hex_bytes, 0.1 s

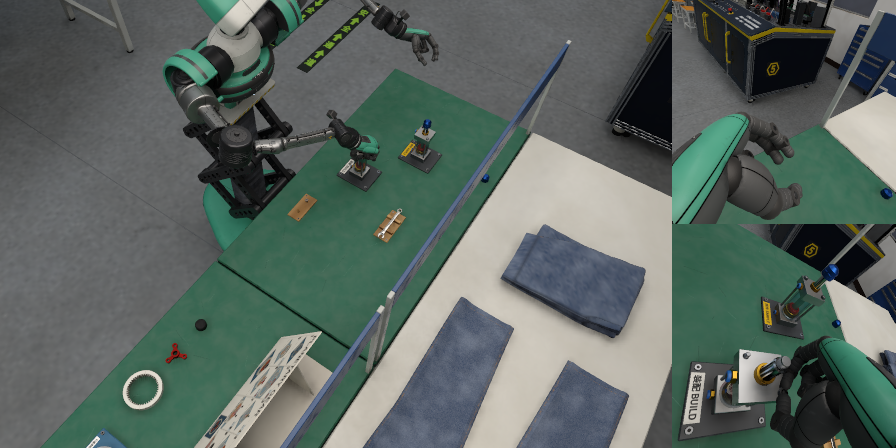R 118 1448 1211, -1 100 -1, 90 1 43, 0, tips 17 36 105, 20 55 107, 7 44 66, -9 40 59, -21 39 53. L 351 1304 1550, 42 67 -61, -82 -1 -58, 30, tips 15 -24 124, 24 -69 125, 6 -70 125, -10 -40 66, -21 -40 59. Base. Camera 1574, 1 84 55, 100 -2 0

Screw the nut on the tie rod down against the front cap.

7FF7FA7FA8008039E6FFF80680D7FA8008008008008007F4800800800800800800800800800800800800AF0800800800800800800800800800800800800800800800800800800
